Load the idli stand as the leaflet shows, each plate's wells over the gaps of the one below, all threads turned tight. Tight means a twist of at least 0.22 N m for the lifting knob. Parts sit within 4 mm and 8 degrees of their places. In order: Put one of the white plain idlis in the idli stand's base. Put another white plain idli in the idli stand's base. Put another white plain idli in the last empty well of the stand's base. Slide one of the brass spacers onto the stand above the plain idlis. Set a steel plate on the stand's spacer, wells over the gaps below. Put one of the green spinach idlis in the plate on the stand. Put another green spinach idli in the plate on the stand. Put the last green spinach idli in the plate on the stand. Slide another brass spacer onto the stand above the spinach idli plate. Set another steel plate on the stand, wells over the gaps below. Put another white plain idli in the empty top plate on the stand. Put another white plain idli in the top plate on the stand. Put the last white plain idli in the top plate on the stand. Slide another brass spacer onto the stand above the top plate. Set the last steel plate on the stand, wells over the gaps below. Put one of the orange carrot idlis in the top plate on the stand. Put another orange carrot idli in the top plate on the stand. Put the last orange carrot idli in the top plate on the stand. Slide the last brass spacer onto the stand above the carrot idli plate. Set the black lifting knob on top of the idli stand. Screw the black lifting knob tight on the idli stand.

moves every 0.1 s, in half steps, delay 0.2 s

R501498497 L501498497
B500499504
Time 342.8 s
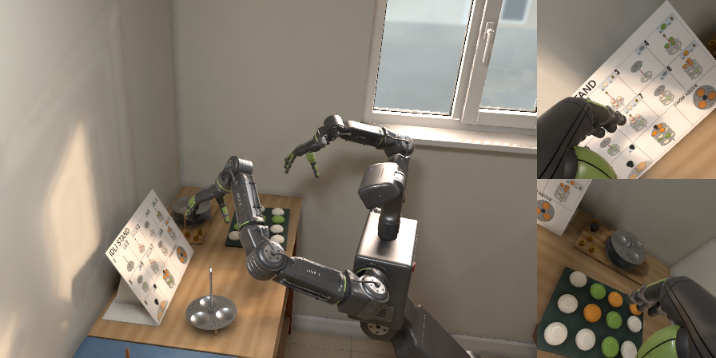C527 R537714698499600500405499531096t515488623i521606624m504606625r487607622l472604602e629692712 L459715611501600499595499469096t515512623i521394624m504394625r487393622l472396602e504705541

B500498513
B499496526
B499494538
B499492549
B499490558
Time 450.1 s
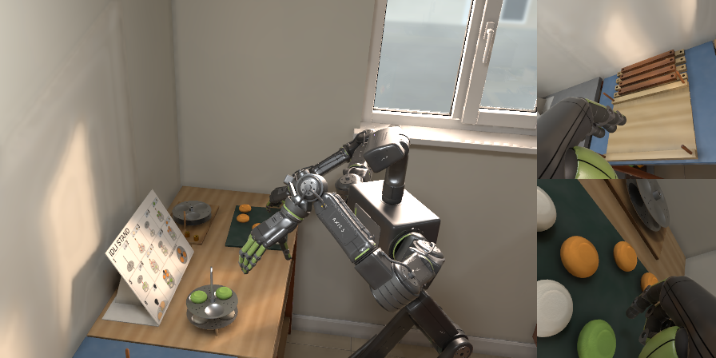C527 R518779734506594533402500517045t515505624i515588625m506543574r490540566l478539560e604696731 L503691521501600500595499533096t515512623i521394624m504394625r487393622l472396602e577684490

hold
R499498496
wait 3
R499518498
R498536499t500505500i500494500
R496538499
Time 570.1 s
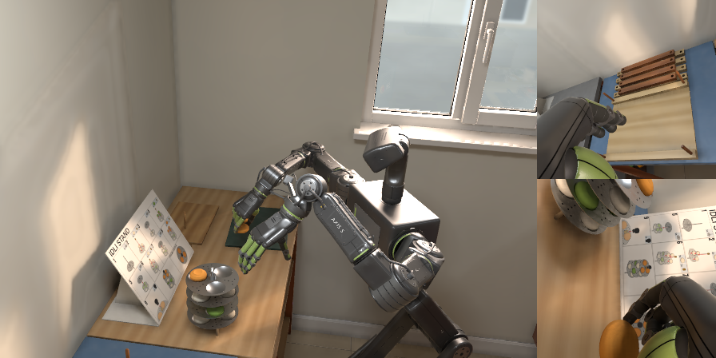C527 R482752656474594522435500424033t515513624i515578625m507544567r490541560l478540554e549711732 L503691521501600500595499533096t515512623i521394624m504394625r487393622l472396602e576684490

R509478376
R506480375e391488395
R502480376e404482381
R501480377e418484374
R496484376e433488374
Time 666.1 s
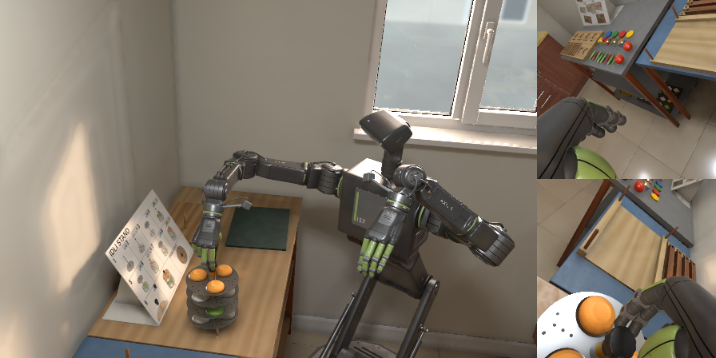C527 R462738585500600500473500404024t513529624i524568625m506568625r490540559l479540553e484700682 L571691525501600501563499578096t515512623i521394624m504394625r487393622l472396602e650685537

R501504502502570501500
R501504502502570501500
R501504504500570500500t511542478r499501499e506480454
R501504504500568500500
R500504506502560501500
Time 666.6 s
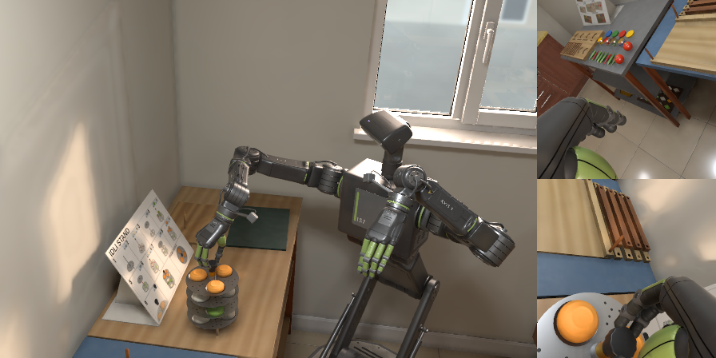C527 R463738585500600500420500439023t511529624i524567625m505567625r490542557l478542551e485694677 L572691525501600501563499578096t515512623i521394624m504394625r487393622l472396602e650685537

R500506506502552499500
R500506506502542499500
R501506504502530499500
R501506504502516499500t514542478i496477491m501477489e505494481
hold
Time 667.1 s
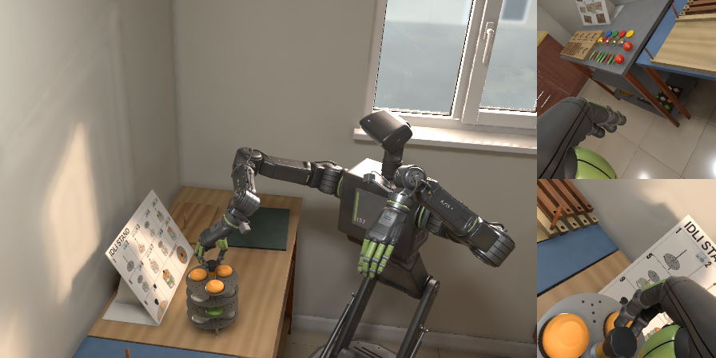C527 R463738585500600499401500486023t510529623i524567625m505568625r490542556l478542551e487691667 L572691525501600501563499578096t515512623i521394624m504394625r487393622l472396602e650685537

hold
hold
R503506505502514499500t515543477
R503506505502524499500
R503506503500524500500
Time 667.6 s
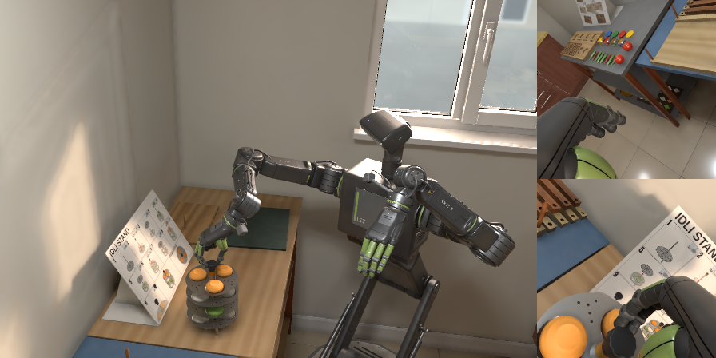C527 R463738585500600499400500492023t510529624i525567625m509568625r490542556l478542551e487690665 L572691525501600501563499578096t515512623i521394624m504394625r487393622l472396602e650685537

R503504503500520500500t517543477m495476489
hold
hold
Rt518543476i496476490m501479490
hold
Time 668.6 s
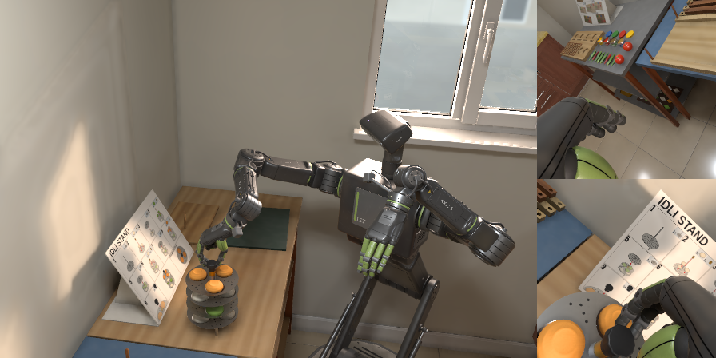C527 R463738585499600499400499508024t511529624i524569625m504566625r490542556l478542551e488690661 L572691525501600501563499578096t515512623i521394624m504394625r487393622l472396602e650685537

Rt503486500i500512500m500513500r500499502l501498502
Rt504487500m502511500r500498506l501498503
R503498503t503492500i500503500m503504500r500500505l501498506
Rt502495500i500502500m502503500r500500503l500499505
R501492502t501495500i500503500m501504500r500500502
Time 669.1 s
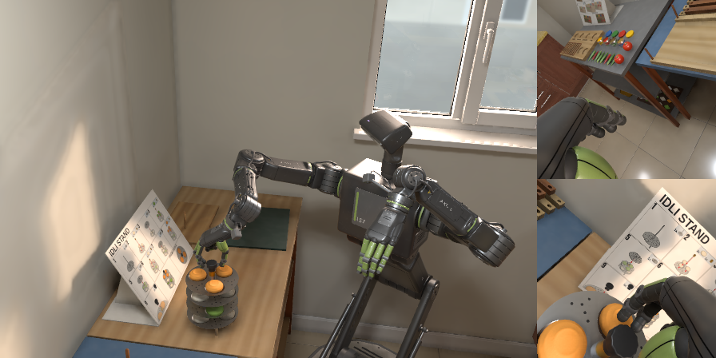C527 R463739585500600500400500509050t513515624i524581625m504579625r490541560l479540554e488690660 L571691525501600501563499578096t515512623i521394624m504394625r487393622l472396602e650685537

R499486502r500500502l500500502
R501472502r500500502l501500502
R503458503r500500502
R510436509
R517420521r500500501e511462513
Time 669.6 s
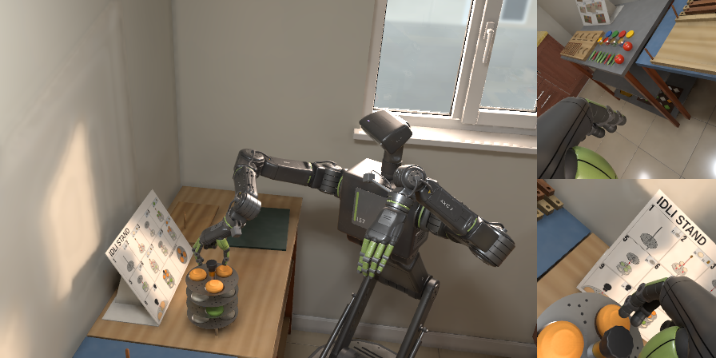C527 R463735585500600500400500509058t515510624i524583625m506583625r490541564l479539559e489688660 L571691525501600501563499578096t515512623i521394624m504394625r487393622l472396602e650685537

R529414537t500500501r500499501
R539418548
R542434553e512458540
R538454550e516454542
R523476529e510474523
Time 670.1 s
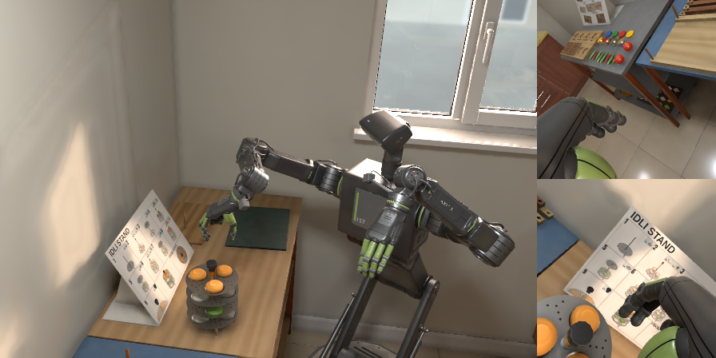C527 R469716592500600500400500509059t514510624i524584625m506583625r490540566l479539560e491680666 L572691525501600501563499578096t515512623i521394624m504394625r487393622l472396602e650685537

R508492510
hold
hold
hold
hold
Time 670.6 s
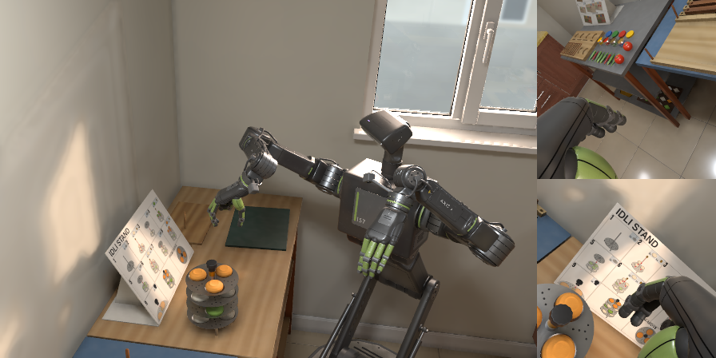C527 R474710599500600500400500509058t514510625i524584625m506583625r490540566l479539560e493674673 L571691525501600501563499578096t515512623i521394624m504394625r487393622l472396602e650685537

hold
R504496501
hold
hold
hold
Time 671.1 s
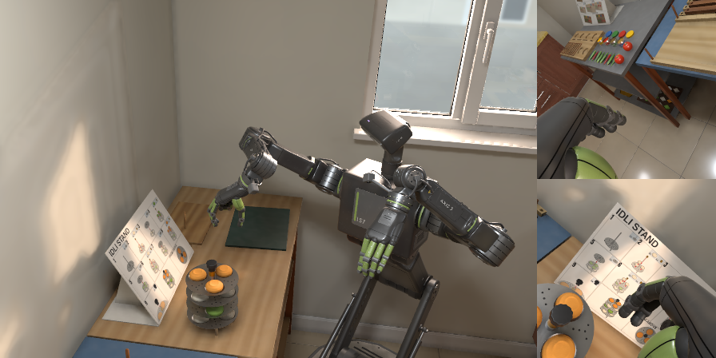C527 R474710599500600500400500509058t514510625i524584625m506583625r490540566l479539560e493674672 L571691525501600501563499578096t515512623i521394624m504394625r487393622l472396602e650685537

hold
hold
hold
hold
hold
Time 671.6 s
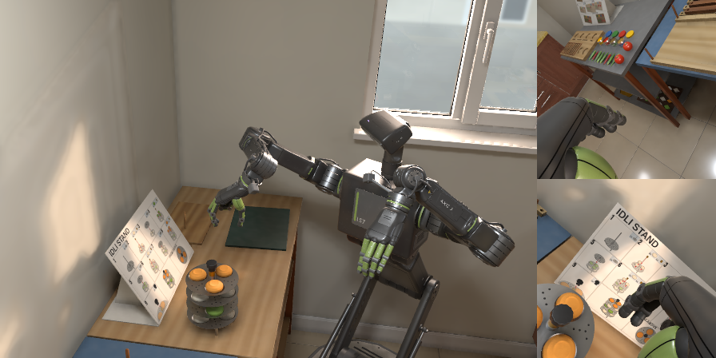C527 R474710599500600500400500509058t514510625i524584625m506583625r490540566l479539560e493674672 L571691525501600501563499578096t515512623i521394624m504394625r487393622l472396602e650685537

hold
hold
hold
hold
hold
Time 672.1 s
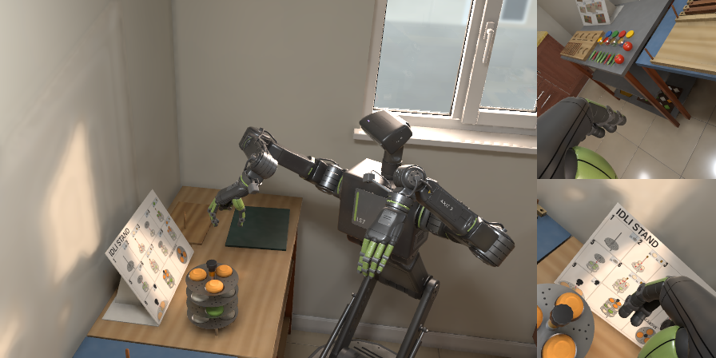C527 R474710599500600500400500509058t514510625i524584625m506583625r490540566l479539560e493674672 L571691525501600501563499578096t515512623i521394624m504394625r487393622l472396602e650685537

done
